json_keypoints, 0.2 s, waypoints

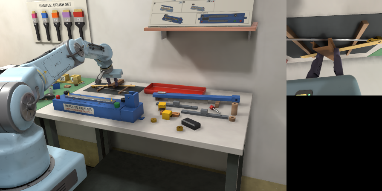R 826 213 36, 35 7 -93, -20 98 0, 28. Base. Camera -286 -529 454, 84 41 -35, 42 -90 -5
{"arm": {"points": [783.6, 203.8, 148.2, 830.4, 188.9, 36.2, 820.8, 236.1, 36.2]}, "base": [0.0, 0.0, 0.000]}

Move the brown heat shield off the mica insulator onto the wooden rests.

{"arm": {"points": [783.5, 204.0, 164.4, 829.9, 191.0, 52.3, 821.1, 234.5, 52.3]}, "base": [0.1, -0.6, 0.000]}
